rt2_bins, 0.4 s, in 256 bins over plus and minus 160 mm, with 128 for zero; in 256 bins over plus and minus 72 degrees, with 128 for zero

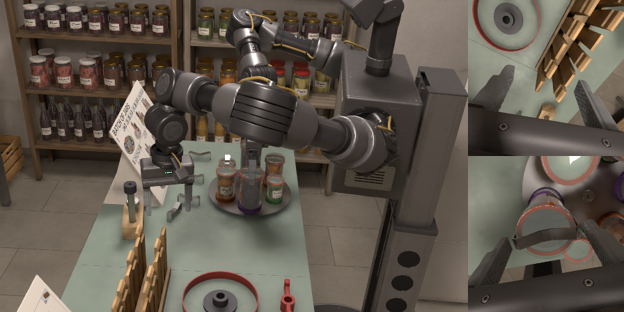R 363 -54 164, 0 0 -100, 14 -99 0, 92. L 501 390 301, 0 0 -100, 92 39 0, 77. Base. Camera 223 1322 993, 12 -86 -50, -99 -16 4

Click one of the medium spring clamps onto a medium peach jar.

0 167 131 141 128 128 165 41 128 128 128 128 128 128 77 128 128 128
